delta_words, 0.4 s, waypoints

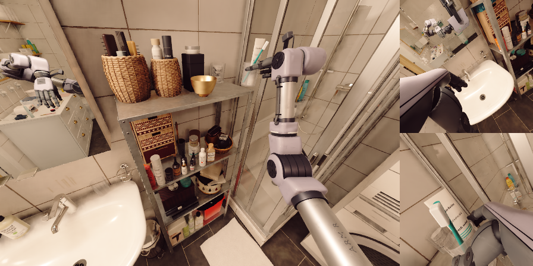R 229 95 642, -74 31 60, 63 0 77, 62, tips 15 11 125, 24 89 128, 5 86 126, -12 43 56, -28 40 51. L -344 302 -114, 0 100 0, 50 0 -86, 96, tips 15 12 123, 26 -105 124, 5 -106 125, -16 -106 122, -40 -102 103. Base. Head -30 34. Camera 1608, 0 57 82, 100 0 0

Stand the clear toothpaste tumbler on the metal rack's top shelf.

R left 38 down 18 away 60 cw 1 close 15t503532494i502496501m499476494r500500500l500500500 L right 0 B500500500 E500500
